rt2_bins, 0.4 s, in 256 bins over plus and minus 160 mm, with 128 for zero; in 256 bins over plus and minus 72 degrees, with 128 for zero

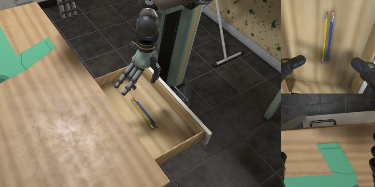R 577 35 1033, 0 0 -100, 0 100 0, 126, tips 0 -75 145, 23 74 147, 0 74 147, -23 74 147. L 448 447 899, 8 17 -98, -100 0 -8, 68, tips 0 44 144, 23 -102 129, 0 -41 142, -23 -100 132. Camera 936 1043 1709, -42 -52 -75, -83 55 8

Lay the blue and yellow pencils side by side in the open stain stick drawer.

0 128 128 128 128 128 128 0 128 128 128 128 128 128 128 128 128 128 128 128 128 128 139 128 129 128 121 128 128 127 128 128 128 128 128 128 128 128 128
